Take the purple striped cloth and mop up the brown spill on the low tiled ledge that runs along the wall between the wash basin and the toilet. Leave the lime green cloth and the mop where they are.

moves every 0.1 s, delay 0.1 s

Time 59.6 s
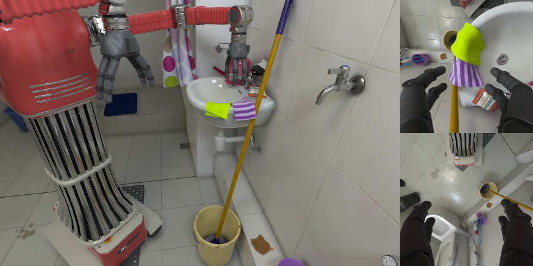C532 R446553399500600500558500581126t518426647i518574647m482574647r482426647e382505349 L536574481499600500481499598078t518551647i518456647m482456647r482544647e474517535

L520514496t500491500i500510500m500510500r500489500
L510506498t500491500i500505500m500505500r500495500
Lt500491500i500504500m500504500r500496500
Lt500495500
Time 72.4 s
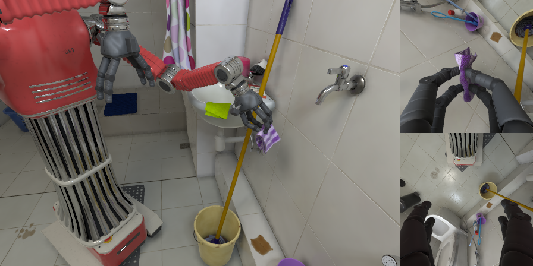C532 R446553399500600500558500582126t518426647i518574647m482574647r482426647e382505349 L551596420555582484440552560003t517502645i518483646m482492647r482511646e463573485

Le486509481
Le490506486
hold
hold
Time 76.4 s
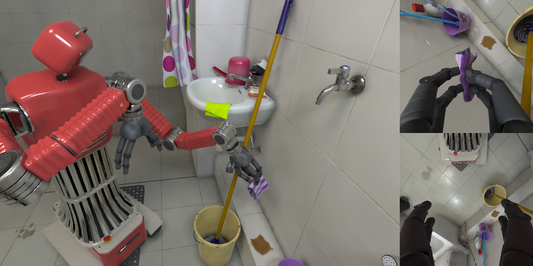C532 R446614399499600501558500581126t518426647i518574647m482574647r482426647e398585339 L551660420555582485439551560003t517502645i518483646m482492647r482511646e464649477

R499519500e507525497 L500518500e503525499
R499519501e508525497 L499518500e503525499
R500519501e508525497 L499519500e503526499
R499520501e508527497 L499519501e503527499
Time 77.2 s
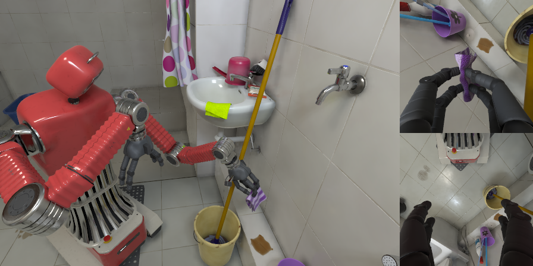C532 R446630398499600501558500582126t518426647i518574647m482574647r482426647e403603337 L551675420555582485439552560003t517502645i518483646m482492647r482511646e466667476

R499518500e508523497 L500517501e503525498
R499519501e508522496 L500518501e503526499
R500520501e508522496 L500519500e504526499
R499519500499500500500e508522496 L500518500e504526499
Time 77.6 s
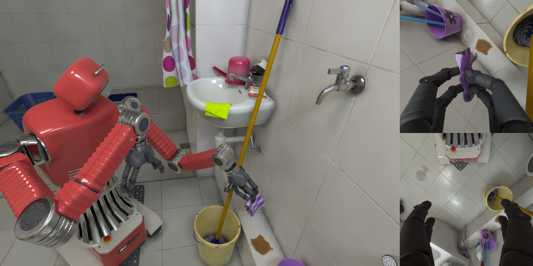C532 R446639399499600501558500582126t518426647i518574647m482574647r482426647e406613336 L551684420555582485439552560003t517502645i518483646m482492647r482511646e467678476

R499516500e508520496 L500514501e504524498
R499514501e508518497 L499512501499500500500e505524498
R499510501500500499500e506514497 L500509500e505519499
R499505501e504509498 L500505500e503512499
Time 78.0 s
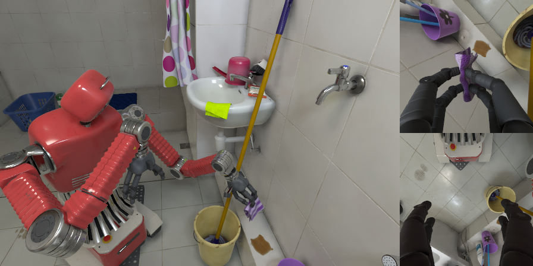C532 R446647399499600500558500581126t518426647i518574647m482574647r482426647e411623334 L551691420555582485439552560003t517502645i518483646m482492647r482511646e470690475

R499502501 L500500500500500499500e501506500
L499499500
R499500500
hold
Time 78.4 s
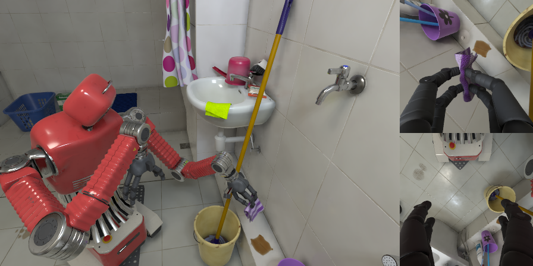C532 R446647399500600500558500581126t518426647i518574647m482574647r482426647e411624334 L551691420556582484440552560003t517502645i518483646m482492647r482511646e471691475

hold
hold
hold
L500509502498497502500
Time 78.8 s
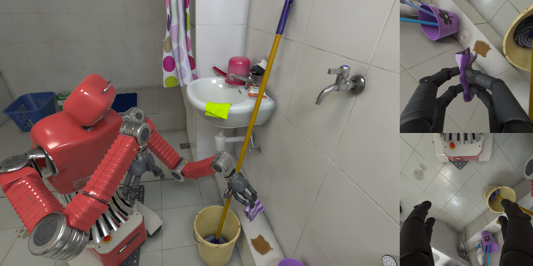C532 R446647399500600500558500581126t518426647i518574647m482574647r482426647e411624334 L551691420555582485440552560003t517502645i518483646m482492647r482511646e471691475

L501521503497493504500
L503534505496489507500
L504541505495487509500
L503547504494486510500
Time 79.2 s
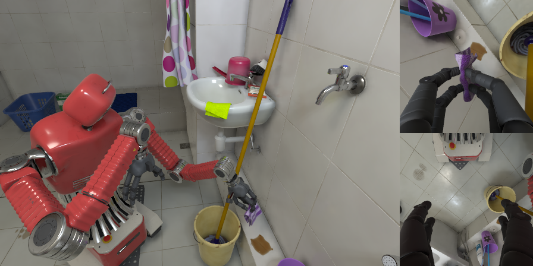C532 R446648399500600500558500581126t518426647i518574647m482574647r482426647e411624334 L552702422551585487430550551003t517503645i518483646m482492647r482511646e468693474

L503549502494485510500
L503548498495485509500
L502546495496485509500
L501543491496485509500
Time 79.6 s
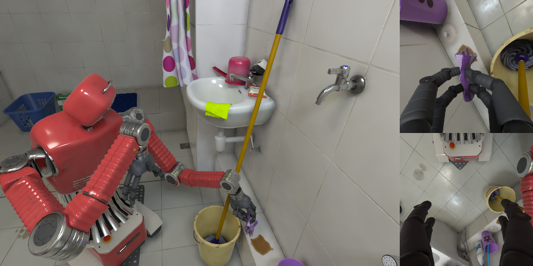C532 R446648399500600500558500581126t518426647i518574647m482574647r482426647e411624334 L553725421539591490413541529003t517503645i518483646m482492647r482511646e464695469

L502542490496485509500
L502539489497487508500
L502534491498489507500
L504525494498492504500
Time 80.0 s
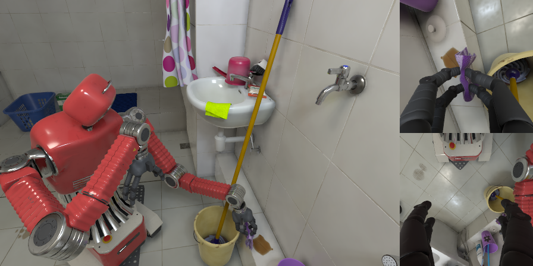C532 R446648399500600500558500581126t518426647i518574647m482574647r482426647e411624334 L554740418531595492406532512003t516503645i518484645m482492647r482511646e465693464

L506517498
L508513501
L510511502500499499500
L510511502
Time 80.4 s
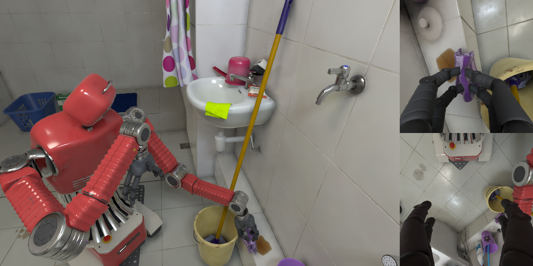C532 R446648399500600500558500581126t518426647i518574647m482574647r482426647e411624334 L557749417529595493405529507003t516503645i518484645m482492647r482511646e467689461

L509511502500500499500
L509511502500500499500
L509511502500500498500
L509509502499499498500
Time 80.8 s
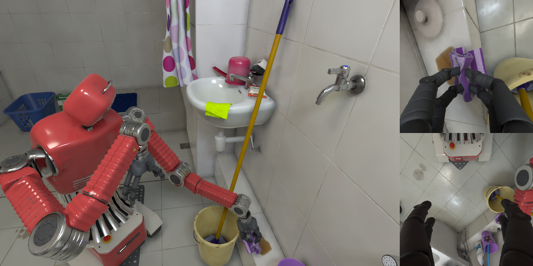C532 R446648399500600500558500581126t518426647i518574647m482574647r482426647e411624334 L561754418530595493405531507003t516503645i518484645m482492647r482511646e471686460

L509508502499499497500
L509504501499500495500
L509501501499500494500
L509500502498500493500
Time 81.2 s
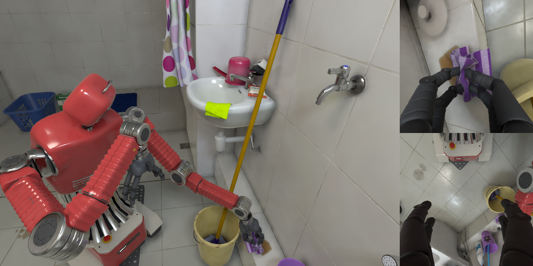C532 R446648399500600500558500581126t518426647i518574647m482574647r482426647e411624334 L565757418535593492407536506003t516503645i518484645m482492647r482511646e473683460

L510500502498500493500
L510500501498500492500
L510500501498499492500
L509500501498499493500
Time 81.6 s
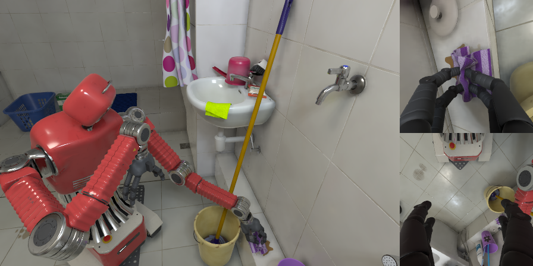C532 R446648399500600500558500581126t518426647i518574647m482574647r482426647e411624334 L569757418545589490411546505003t516502645i518483646m482492647r482511645e472685461

L509500501498500493500
L510500501498500492500
L510500501498500492500
L510500501498500493500r500461473
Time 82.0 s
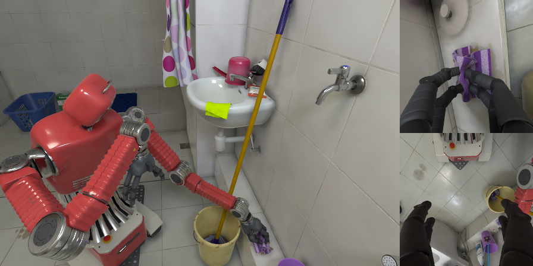C532 R446648399500600500558500581126t518426647i518574647m482574647r482426647e411624334 L574757418554583488416555504003t516502644i518483646m482492647r482510645e472686462

L509500501498500493500m500543468
L510500501498499492500
L509500501498499492500
L509500501498500492500i500541474
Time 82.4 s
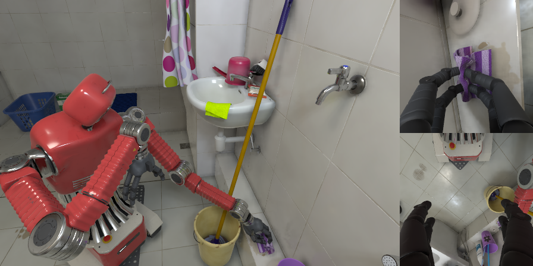C532 R446648399500600500558500581126t518426647i518574647m482574647r482426647e411624334 L578757418562577486422563502003t516502644i518483646m482492647r482510645e472686463

L509501501498500493500
L510501501498500493500
L509501501498500493500
L505501501498500495500
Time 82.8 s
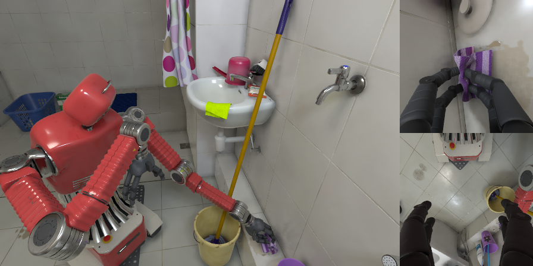C532 R445648399500600500558500581126t518426647i518574647m482574647r482426647e411624334 L583756418570570484429571501003t516502644i518483646m482491647r482510645e473685463

hold
hold
L499502502
hold
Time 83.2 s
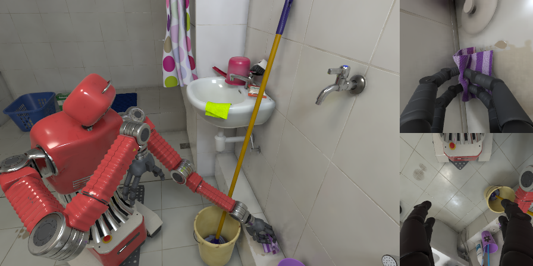C532 R445648399500600500558500581126t518426647i518574647m482574647r482426647e411624334 L584756418571568483431572500003t516502644i518483646m482491647r482510645e474684462

hold
L499491500500500503500
L500479498501500507500
L500466494501500510500
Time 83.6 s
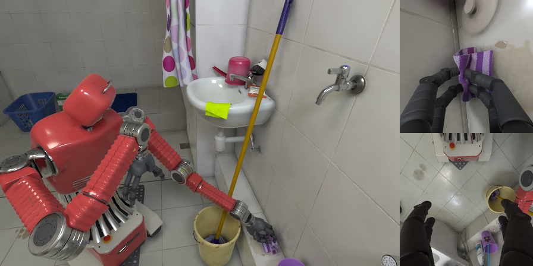C532 R446648399500600500558500581126t518426647i518574647m482574647r482426647e411624334 L583754418569570484429570501003t516502644i518483646m482491647r482510645e474685463

L500458492501500512500
L498461492501501513500
L497471493501501511500
L493491494500500507500
